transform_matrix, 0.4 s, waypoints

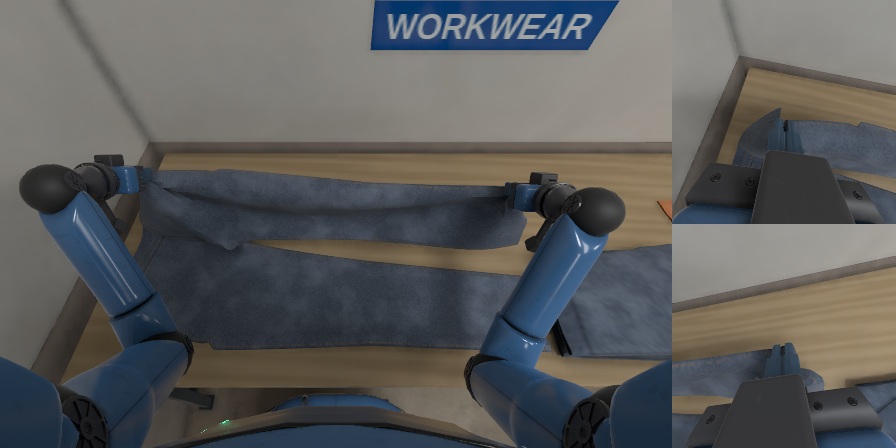R 562 -394 1016, 77 -1 -64, -1 -100 0, 5. L 586 426 1040, 77 0 -64, 0 -100 -1, 5. Base. Head 0 55. Camera 104 0 1535, 57 0 -82, 0 -100 0
right matrix: 0.639 -0.010 0.769 0.562 -0.005 -1.000 -0.009 -0.394 0.769 0.002 -0.639 1.016; gripper: 0.005
left matrix: 0.641 -0.001 0.767 0.586 -0.007 -1.000 0.005 0.426 0.767 -0.008 -0.641 1.040; gripper: 0.005
base: 0.000 0.000 0.000
head: 0.000 0.958

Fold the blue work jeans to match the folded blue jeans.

right matrix: 0.629 -0.009 0.777 0.518 -0.002 -1.000 -0.010 -0.395 0.778 0.004 -0.629 1.003; gripper: 0.000
left matrix: 0.631 -0.003 0.776 0.545 -0.006 -1.000 0.001 0.428 0.776 -0.005 -0.631 1.030; gripper: 0.000
head: 0.002 0.959
